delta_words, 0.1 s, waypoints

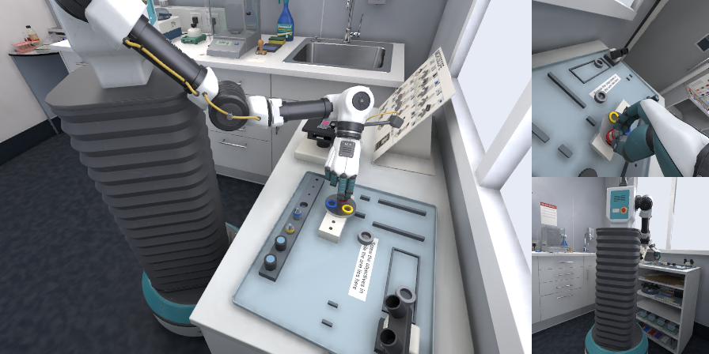R 190 495 521, 0 100 0, -30 0 -95, 13, tips 13 33 124, 24 62 125, 7 60 125, -10 43 56, -22 42 51. Base. Camera 1382, -2 65 76, 100 3 0

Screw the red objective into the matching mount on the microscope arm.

R left 1 ccw 3 close 13t500501500i500499500m500499500r500500500l501499500 B500500500
